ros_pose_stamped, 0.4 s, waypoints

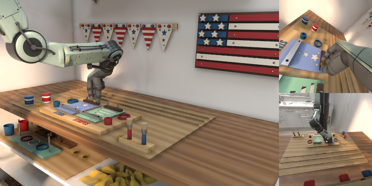R 530 274 67, -1 3 -100, -12 99 3, 16, tips 18 37 149, 31 73 151, 8 72 149, -13 50 70. Base. Camera 192 -825 380, 45 86 -24, 89 -45 2
pose: {position: {x: 0.5297, y: 0.2741, z: 0.0667}, orientation: {x: 0.061, y: -0.998, z: -0.013, w: 0.006}}
gripper: {position: 0.0162}
thumb: {thumb_x: 0.0184, thumb_y: 0.0370, thumb_z: 0.1488}
index: {index_x: 0.0312, index_y: 0.0725, index_z: 0.1507}
middle: {middle_x: 0.0079, middle_y: 0.0723, middle_z: 0.1492}
ring: {ring_x: -0.0133, ring_y: 0.0496, ring_z: 0.0699}
base: {forward: 0.0000, left: 0.0000, turn_left: 0.000}

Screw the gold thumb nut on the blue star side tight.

pose: {position: {x: 0.5284, y: 0.2746, z: 0.0669}, orientation: {x: -0.233, y: -0.972, z: -0.014, w: 0.001}}
gripper: {position: 0.0018}
thumb: {thumb_x: 0.0220, thumb_y: 0.0538, thumb_z: 0.1439}
index: {index_x: 0.0292, index_y: 0.0626, index_z: 0.1477}
middle: {middle_x: 0.0082, middle_y: 0.0668, middle_z: 0.1468}
ring: {ring_x: -0.0134, ring_y: 0.0523, ring_z: 0.0672}
base: {forward: -0.0002, left: 0.0000, turn_left: 0.000}
